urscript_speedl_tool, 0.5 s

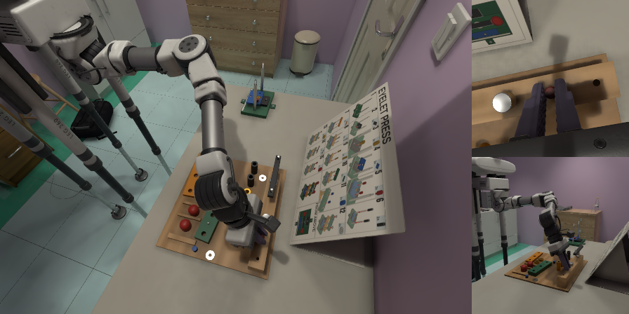R 39 567 161, 42 90 -12, -27 0 -96, 12. Base. Camera 639, -4 81 59, 100 5 0

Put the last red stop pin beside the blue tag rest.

speedl(in_tool([0.028, -0.097, -0.108, 0.02, 0.00, -0.04]), a=5)
rq_move(255)
set_base([0.000, 0.000, 0.000])
